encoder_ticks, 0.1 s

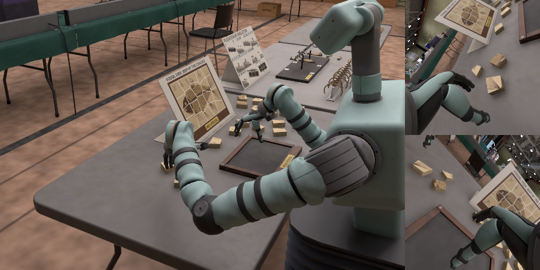R joints 20 26 9 133 68 -130 66, 452 -299 106, 0 0 -100, 100 -9 0, 81, tips 13 -10 103, 18 89 104, 3 90 105. L joints 61 21 -35 84 66 -87 34, 594 6 86, 0 0 -100, -74 67 0, 60, tips 13 -3 105, 17 -75 105, 3 -76 106. Torso joints 182. Base. Camera 30 1009 771, 38 -82 -44, -90 -43 2
2271,2340,2150,3560,2822,564,2794,81,13,-10,103,18,89,104,3,90,105,2744,2289,1653,3009,2804,1059,2433,60,13,-3,105,17,-75,105,3,-76,106,182,0,0,2048

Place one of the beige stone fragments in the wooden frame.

2270,2341,2150,3561,2822,564,2794,81,13,-10,103,18,89,104,3,90,105,2744,2290,1653,3010,2804,1058,2434,60,13,-3,105,17,-74,105,3,-75,106,182,5,-60,2044
